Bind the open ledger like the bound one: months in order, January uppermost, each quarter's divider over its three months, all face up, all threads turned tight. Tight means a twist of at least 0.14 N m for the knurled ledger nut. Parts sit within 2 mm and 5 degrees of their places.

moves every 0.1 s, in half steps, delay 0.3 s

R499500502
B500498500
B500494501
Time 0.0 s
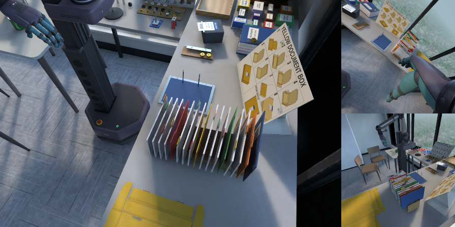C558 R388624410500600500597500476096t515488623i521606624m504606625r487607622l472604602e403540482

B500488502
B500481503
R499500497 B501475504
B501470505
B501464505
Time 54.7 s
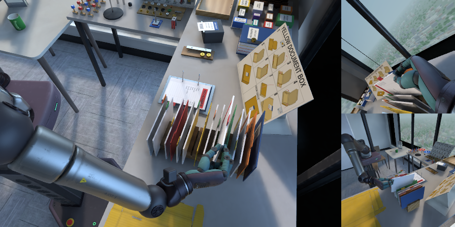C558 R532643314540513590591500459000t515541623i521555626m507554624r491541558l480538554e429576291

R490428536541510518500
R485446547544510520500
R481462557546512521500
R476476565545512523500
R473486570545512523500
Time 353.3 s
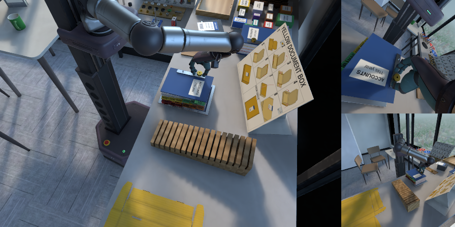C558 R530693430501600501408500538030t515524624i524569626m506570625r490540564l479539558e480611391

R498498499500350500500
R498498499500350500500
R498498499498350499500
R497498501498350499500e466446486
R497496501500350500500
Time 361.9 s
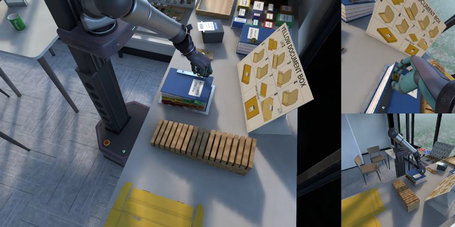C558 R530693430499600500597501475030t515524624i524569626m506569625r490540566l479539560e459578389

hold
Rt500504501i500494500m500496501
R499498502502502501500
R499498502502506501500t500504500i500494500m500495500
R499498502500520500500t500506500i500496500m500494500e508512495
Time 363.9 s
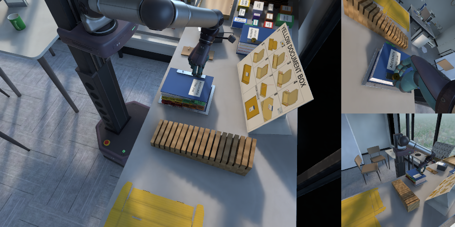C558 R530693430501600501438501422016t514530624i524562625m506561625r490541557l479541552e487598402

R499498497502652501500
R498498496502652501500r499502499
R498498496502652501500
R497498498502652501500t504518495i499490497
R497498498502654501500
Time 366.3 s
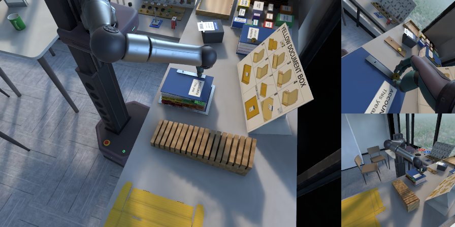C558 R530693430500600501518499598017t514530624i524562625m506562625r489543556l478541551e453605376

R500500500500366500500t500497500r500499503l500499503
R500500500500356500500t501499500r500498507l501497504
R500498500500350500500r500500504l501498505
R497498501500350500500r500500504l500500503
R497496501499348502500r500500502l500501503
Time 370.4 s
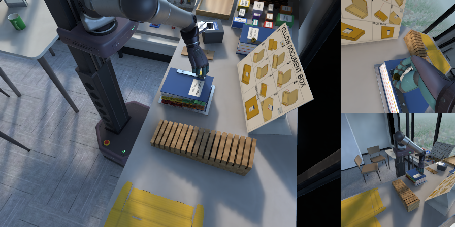C558 R530693430500600501546501411015t512530624i524559624m505561624r490540562l479539557e476587396

R497498501499652502500t507520494i499494498m501493497r500501497l500501498
R496498500499652502500t506519494l500501498e523536512
R498498499501652503500t505518494l500501498
R498498499501652503500i498492497r500501499
R499498497502652501500
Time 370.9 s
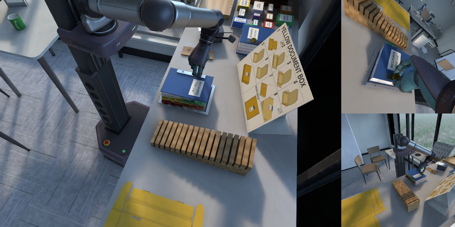C558 R530693430501600500438501422016t514531624i524561625m506563624r490541558l478540553e487599401

R499498497500652500500t504520493i498490497m499491496r500501499l500501499
R498498499500652500500t504522492m499490495r500501499e446532436
R497498498500652500500i498489496
R497496498503652499500m500490496r499501500
R498496499503654499500
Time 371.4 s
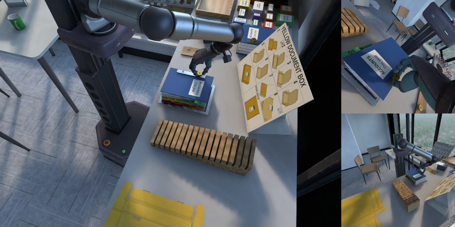C558 R530693430500600500400500504016t515531624i524562625m506563624r490542557l478541551e486604398

R498496499503654499500t504523491e386492425
R498498499503654499500e374498427
R498496499503646499500e375496437
R498496499503606499500
R498496499503562499500
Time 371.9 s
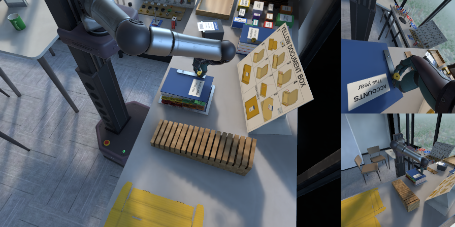C558 R530693430500600499453501588016t515531624i524561625m506562624r489543556l478542551e469606384

hold
hold
hold
hold
Rt502517495i499492498m500492497
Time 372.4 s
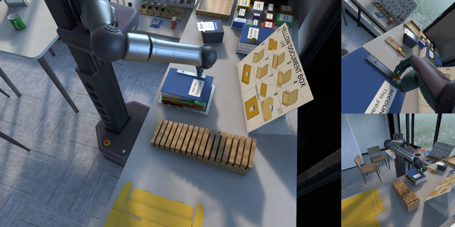C558 R530693430500600500518500598016t516531624i524562625m506562624r489543556l478542551e453605376

R499498502501496498500t501506499i500497499m500497499
R499498502500482500500t500499500i500501500m500501500
R497498501500460500500t500497500i499503500m500503500
R497500501498424499500t500496500i499504500m500505500
R499500502498390499500i500503500
R499500502500366500500m500502500r500499501l500499501
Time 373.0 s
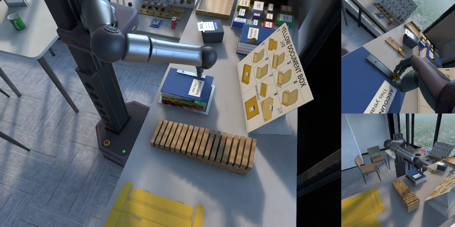C558 R530693430500600500514500599019t516529624i524563625m506564625r489543556l478542551e453605376

R499498502500356500500t500498500i500502500m500501500r500498504
R499498502499352502500i500502500r500499503l501498505
R497498501499350502500r500499507l501499503
R497498501499348502500l501498504
R499496502499348502500m500501500r500499505l501499504
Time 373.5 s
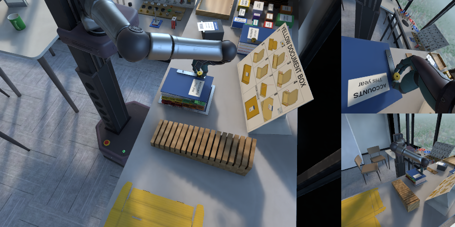C558 R530693430501600500439501579027t515525624i524568625m506568625r490541559l478541552e469611383

R500496500499350502500e558456569
R498496499497350501500l500501503
R498498499497348501500
R497498501497348501500
R497498501497350501500
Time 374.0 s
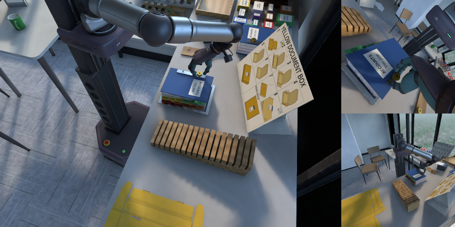C558 R530693430501600501401501487029t515525624i524569625m506569625r490540566l479539558e485608396

R497496501497350501500
R497496501500350500500e467444489
R497498501500350500500
R496498500500350500500
R494498501498350499500e423446457
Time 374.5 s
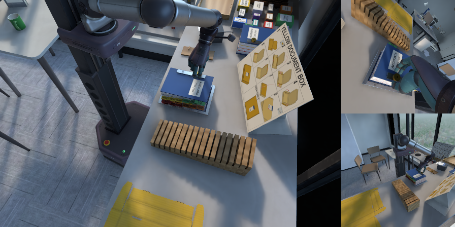C558 R531693430501600500462501408029t515525624i524569625m506569625r490540566l478539560e487596402

R494498501498350499500
R494498501500350500500e397456446
R494498501500350500500
R494498501501358498500
R493496500499396497500
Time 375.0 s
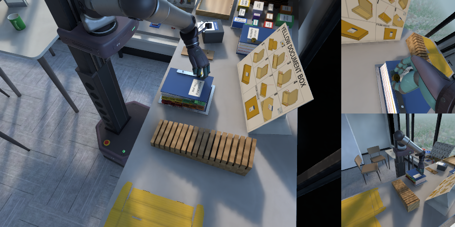C558 R531693429500600500560500420029t515525624i524569625m506569625r490540566l478539560e475585396

R494496499499440497500e457488483
hold
hold
hold
hold
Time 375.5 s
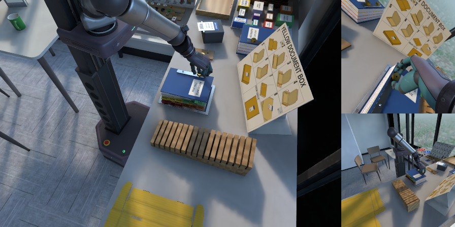C558 R530693430500600500598500482029t515525624i524569625m506569625r490540566l478539560e459578389

R499500502502502501500t500504500i500496500m500496500
R499500502502506501500
R499500502500520500500t500504500i500496500
R499498502500540500500t500504500i500496500m500496500
R499498502500574500500t500499500i500496500e548524513
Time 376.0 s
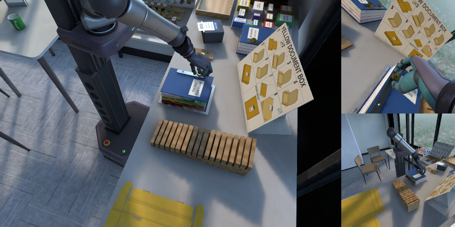C558 R530693430500600500599500485025t515526624i524567625m506567625r490540566l478539560e457578389

R500500500500608500500t500498500m500496500
R499500502500634500500t501514496i499495498m500496498r500500499l501500499e596544538
R497500501499646502500t503528490i498489495m500491495r500500497l501500497
R494498501497650501500t505537484i497486494m499487493
R497496501496650502500t506534486r500500497l501500497e589556550
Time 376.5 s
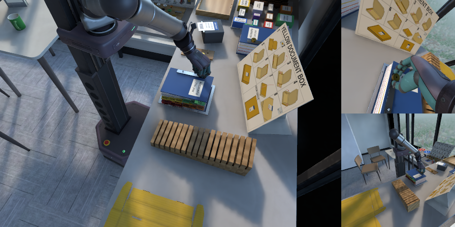C558 R531693430500600501583501445020t515526624i524561625m506562625r490540566l478539560e464581390

R497496501496650502500i498486495m499488495r500500497
R497496501499652502500t507532487l501500498
R496496500499652502500t507530488i498487495m501489495r500500497l500500498
R496498500499652502500t507527490i498488496m501490496l500500498e533562511
R497498501501652503500t506524492i498489496m500491496r500501497l500500498
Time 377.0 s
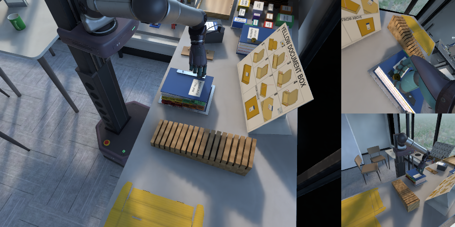C558 R531693430501600501495501400015t512530624i524560624m505561624r490540561l479540556e482591399

R497498501501652503500t505522492i498490496m499492496l500501498
R498498499502652501500t504519494i498490497m500492497
R498498499502650501500t503517494i498490497m500493497r500501499l500501499
R498498499502650501500l500501499
R498498499502650501500r500501499e448532440
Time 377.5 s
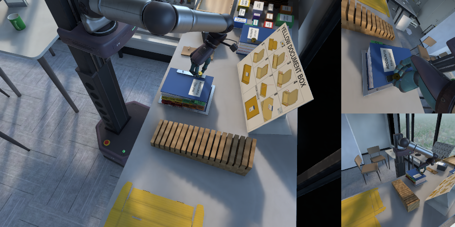C558 R530693430501600500411501454015t515531624i524562625m505561624r490540558l478540552e488602401

R498498499502650501500t503518494r500501499l500501499
R498498499502650501500t502517495m500494497r500501499
R497498501502650501500t503520494i497488496m500492497r500502499
R497498501502652501500t503521493
R497498501500652500500e377482433
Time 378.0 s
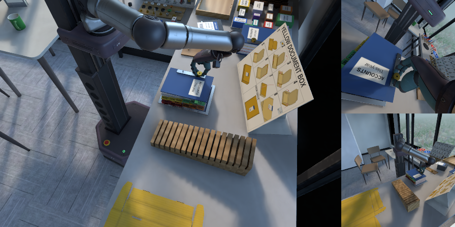C558 R530693430501600500416500554016t515531624i524562625m505561624r490542556l478542551e481608392

R498496499502644501500e382484443
R500496500503604499500t502520493
R499496502503560499500
R499498502
Rt501512496i499492497m500496498
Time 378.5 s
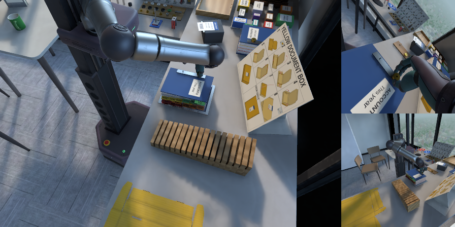C558 R530693430500600500502500600016t515531624i523562625m506561624r490543556l478542551e459606378

hold
hold
R499498502498498499500t501510497i499494498m500497498
R499498502498494499500t500503500i500498500m500499500
R499498502500480500500t500499500i500501500m500501500
R500498500500462500500t500497500i500503500m500503500
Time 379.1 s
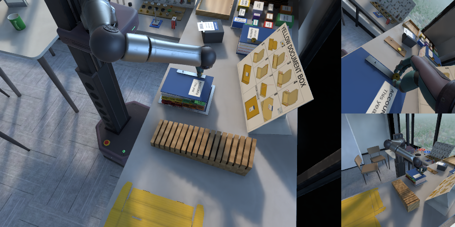C558 R530693430500600501520499598016t515530624i524562625m506561624r490543556l478542551e453605376

R498500499500426500500t500496500i500505500m500505500
R497500501500394500500
R497500501500372500500m500503500r500499501l500499501
R499498502500362500500m500502501r500499502l500500503
R499498502500360500500t500499500i500501500r500498506l500499504
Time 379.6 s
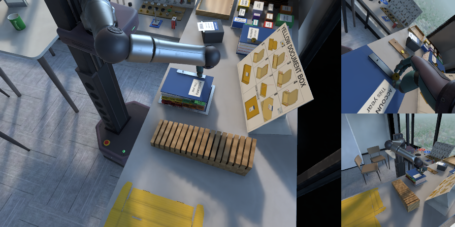C558 R530693430500600500501500600023t515527624i524566625m506565624r490543556l478542551e457607377

R498498503500358500500m501502501r500499504l501498506
R496498502499358502500r500499507
R497498501499356502500l500500502
R498498499497356501500r500499503l500500502e561462568
R498498499497356501500r500500502
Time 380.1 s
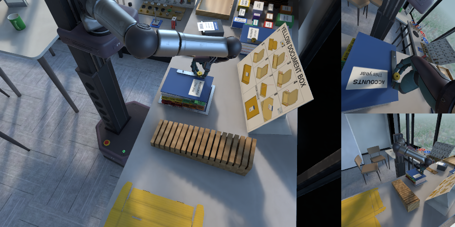C558 R530694430501600501421501561029t515525624i524569625m506568625r490541561l478540555e476611388

R498496499497356501500
R497496501497358501500l501499501
R497496501497358501500
R497498501500358500500
R497498501500356500500
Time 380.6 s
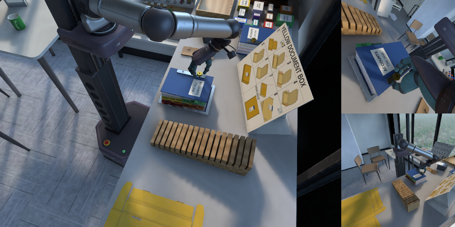C558 R530694430501600501406501467029t515524624i524569625m507569626r490541566l478540559e488605400

R497498501500358500500
R496498500498358499500e452446475
R496498500498358499500
R494498501498358499500
R494498501500358500500e413452451
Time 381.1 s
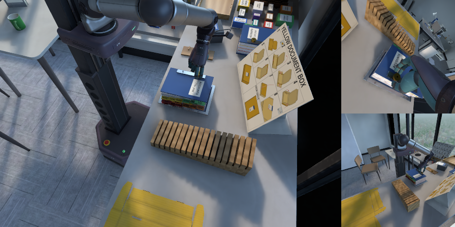C558 R531694430500600501477501403029t515524624i524569625m507569626r490541566l479539560e486594402

R496498502500358500500
R494498501500364500500
R494496501499400497500e423474464
hold
hold
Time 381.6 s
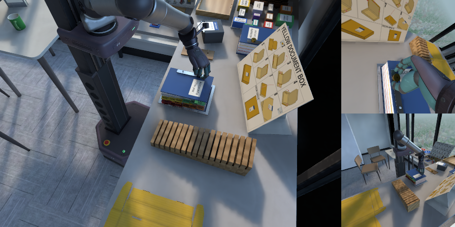C558 R531694430500600501568501427029t515524624i524569625m507569626r490541566l479539560e471583394

hold
hold
hold
hold
R497500501500500500500
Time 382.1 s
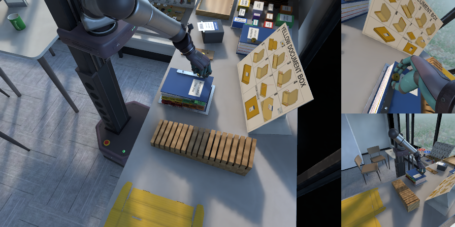C558 R530693430500600500593500463029t515524624i524569625m507569626r490541566l479539560e462580390

hold
R497502501
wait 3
R498498499t500505500i499495500m500494500
R498496499500504500500
R498496499500518500500t500505500i500495500m500494500
R497496501500538500500t500499500i500495500m500495500
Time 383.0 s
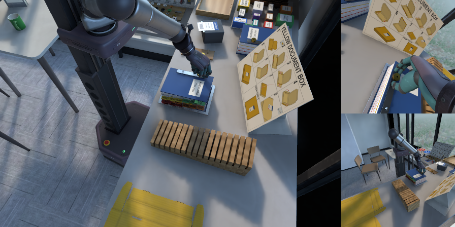C558 R530694430500600500593500463029t515524624i524569625m507569626r490541566l479539560e462580390

R500498500500572500500t500504499i500499500m500498499e553520521
R497500501500602500500t502519494i499493497m499492496r500500498l500501498
R497500501499622502500t503532488i498487495m499487493r500500497l500500497
R497498501499632502500t504535485i498486494m499484492l501500497e588548545
R497498501499636502500t505535485i498485495m499483492r500500497l501500497
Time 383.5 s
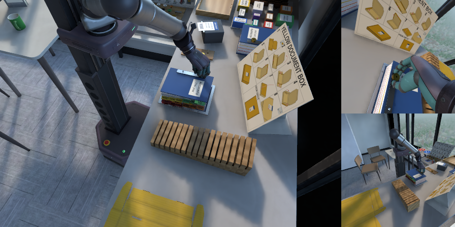C558 R530693430500600500587500452020t515527625i524562626m507562626r490541566l479539560e465581391

R496498500499638502500i497486495r499500497
R496498500499638502500t506532486i497488495m499484492l500500498
R496498500499638502500t506529488i497489496m500486494r500500497l500500498e548558525
R496498500499638502500t506526490i498490496m501488495l500500498
R496498500499638502500t505523491m501489495r500501497l500501498
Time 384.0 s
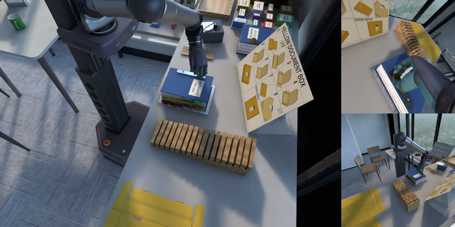C558 R530694430501600501512501401014t513531624i524559625m505561625r490540562l479539555e481590399

R498498499499638502500t504521493i498491497l500501498
R498498499501638503500t504520493m499490495r500501498
R498498499502638501500i498492498m499490496r500501498l500501499e491548473
R498498499502632501500t503519494i499492497
R497498501500606500500t504520494i498491497r499501499l500501499
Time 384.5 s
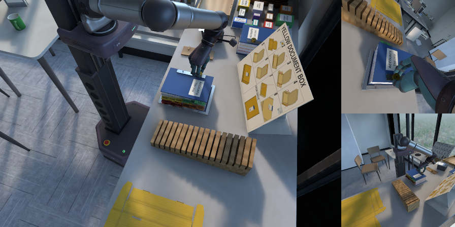C558 R530694430501600500426501433015t515531624i524561625m506562625r490541558l479540552e488600402

R497498501500578500500
R496498502500556500500t509520494m500489495r500501499
R498498503502546501500
R498498503500534500500t512518494i498493497
R499498502500526500500m500490495
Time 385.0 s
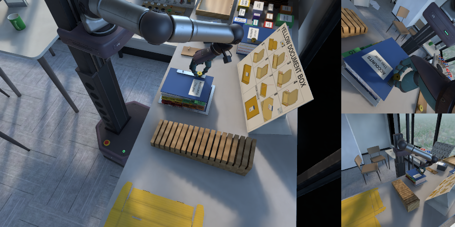C558 R530694429500600500400500504015t510531624i524560625m506562625r490542556l478541551e485607397

R498498499500518500500t512517494m500492496
R497498498501516498500t511519494i498490497m499491497
R497498498501514498500t511521493m499490496
R497498498500514500500t512523492i498488496
R497498498500514500500t512522492i498489496
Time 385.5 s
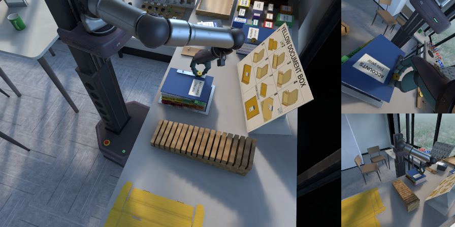C558 R530693430499600500405499531015t511531624i524561625m507561625r490543556l478542551e483608394

R497498498500514500500t513521492
R497498498500514500500
R498498496500514500500
R498498496500516500500t514520493
R496498495498516499500
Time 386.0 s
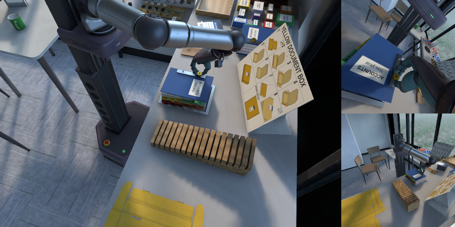C558 R530693430500600500408499540014t511531624i524561625m506561625r490543556l478542551e482608393

R496498495498516499500
R496498495499514497500t515520493m500493497
R496498495500514500500
R496498495500514500500
R496498495500514500500t514519494
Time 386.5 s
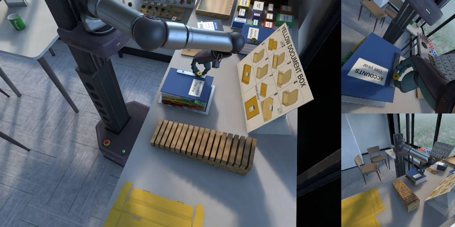C558 R530693430499600500413499549014t511532623i524561625m506559624r490543556l478542551e481608392

R496498495500516500500m500494497
R496498495500524500500i497488496
R496498495498532499500
R494498494498538499500
R494498494500540500500
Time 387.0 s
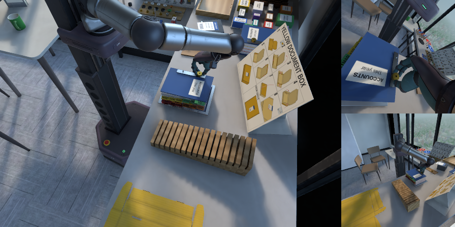C558 R530693430500600501417499556014t511532623i524562625m506559624r490543556l478542551e479608391

R496498495500542500500t515518494i497489496m499494498
R497498501500490500500
hold
Ri498488496m500497499
hold
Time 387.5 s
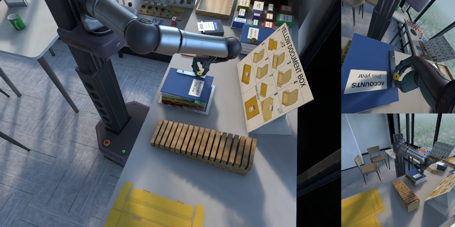C558 R531693430500600501433499574013t509532623i524562625m506559624r490543556l478542551e475608387

Ri498487495m500501500
R497498498500502500500
hold
Rt512516494i499488496m500497498
hold
